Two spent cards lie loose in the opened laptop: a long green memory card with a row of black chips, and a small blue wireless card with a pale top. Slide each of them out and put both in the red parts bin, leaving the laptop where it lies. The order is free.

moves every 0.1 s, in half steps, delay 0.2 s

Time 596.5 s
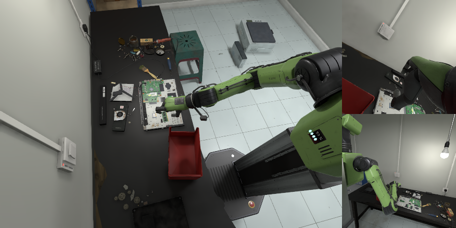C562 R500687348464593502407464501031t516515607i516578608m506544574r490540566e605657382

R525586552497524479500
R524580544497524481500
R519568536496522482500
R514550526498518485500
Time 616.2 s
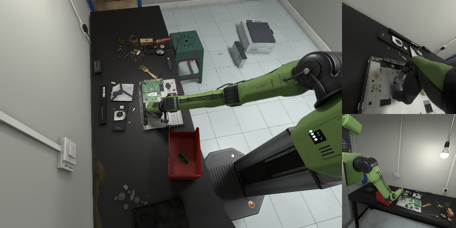C562 R483732369502600507407499536009t518530606i518563607m506544568r490540560e576663360

R508500494
R511500489m500501499r500501499
R512498487498498499500
R510494484
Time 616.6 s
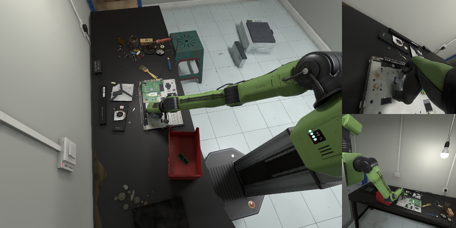C562 R484731368503600507407500536009t518530607i518563608m506544565r490541558e576663360

R509488484
R509482484
R509480488501496504500
R508480492502490509500
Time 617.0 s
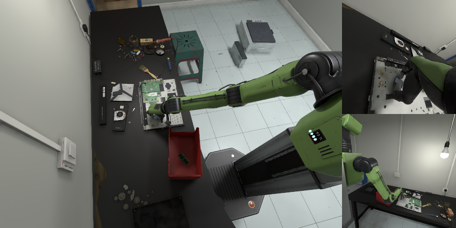C562 R486729365503600506406500535009t518530607i518562608m506545565r490542558e580665361

R512476493503486513500
R513470489504482516500
R518464486505478520500
R523458483504474524500
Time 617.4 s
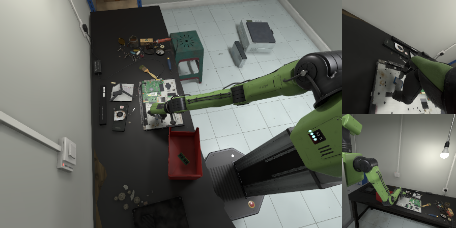C562 R488723363493599508404491526009t518530607i518562608m506545565r490542558e587665364

R530454481504472524500
R533452476504470522500
R539450469505470520500
R545446462506468518500
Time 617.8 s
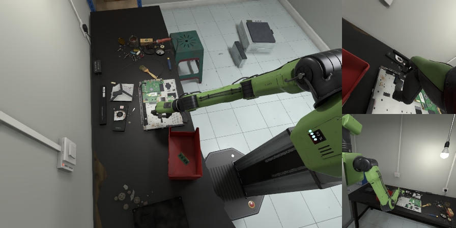C562 R492715360476597509403476509009t518530607i518562608m506545565r490542558e597664371

R554442452506468516500
R561444442507468512500
R565460428510470509500
R565478418514474504500
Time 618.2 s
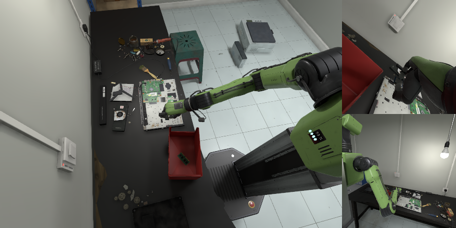C562 R504701349461592506409463482009t518530607i518562608m506545565r490542558e612658381

R558494416519480499500
R546504421522484494500
R533510430526486488500
R525512438527484483500
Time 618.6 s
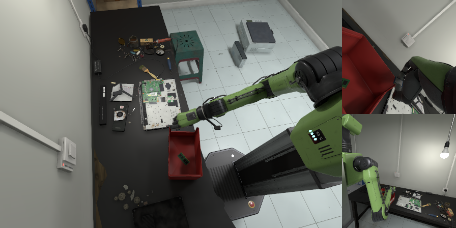C562 R514698334459591510413465464009t518530607i518562608m506545565r490542558e620662372

R517516445527482478500
R513520450523480477500
R510530455519480474500
R507542460516480473500
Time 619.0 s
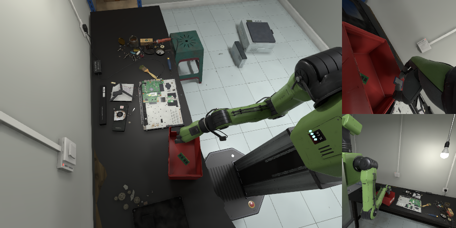C562 R519702321471592525416488447009t518530607i518562608m506545565r490542558e621671345

R504560468514482471500
R502576476512484470500
R502582484509490473500
R502576492506496479500t499502498i501495497r500501500
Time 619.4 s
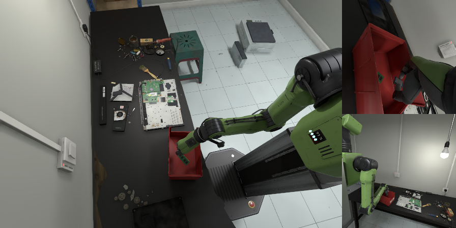C562 R521712315484593532423509437009t518530607i518562608m506545565r490542558e616673335

R503562497502500486500
R503548497500504492500
R504532499499504496500
R502518499499502498500
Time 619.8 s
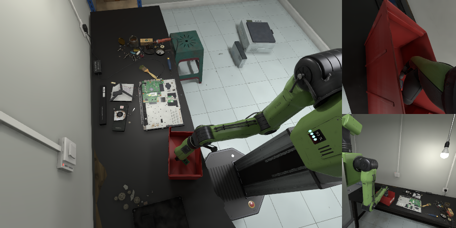C562 R522727314496594535427522435009t518530607i518562608m506545565r490543558e610674332

R500508500
hold
R500500500
hold
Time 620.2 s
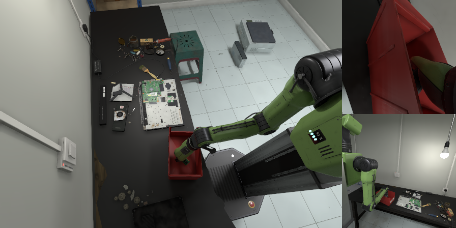C562 R522731314499594535426522436009t518530607i518563608m506545565r490543558e609674332

Rt499502499i500496498
Rt500501500i500499500
Rt500499500i500501500
Rt500497500i500502500
Rt500496500i500504500
Rt499491500i499510500m500499504r500499503
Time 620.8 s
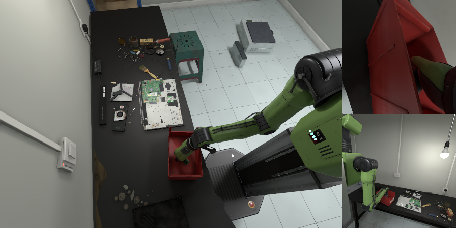C562 R522731314499594535426522436009t518530607i518563608m506545565r490543558e609674332

Rt498489502i498514500m500500506r500499505
Rt498490501m500500506r500498506
Rt499494500m500500505r500499505
Rm500499504
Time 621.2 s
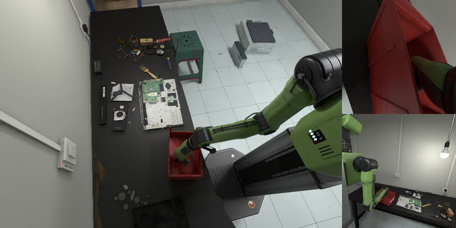C562 R522731314499594535426522436026t516519608i517575608m506544569r490542561e609674332

Rr500499502
hold
hold
R500498500
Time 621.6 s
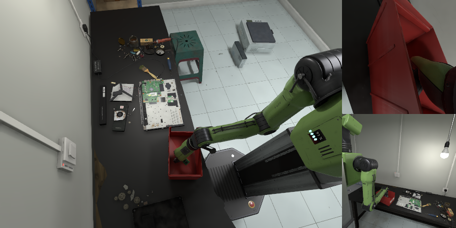C562 R522731314499594535426522436031t516515607i516578608m506543574r490540566e609674332

R500496500i499501500
R500486500502496499500
R501474498502492499500
R499452496503490503500
R501430496503488505500i500499500
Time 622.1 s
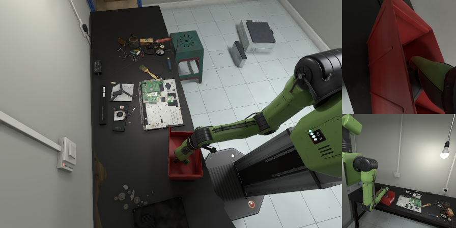C562 R522728314498593536428524434031t516515607i516579608m506543574r490540566e609674331

R504410499502490507500
R506398500501494511500
R508394502496500515500
R507394504493506519500
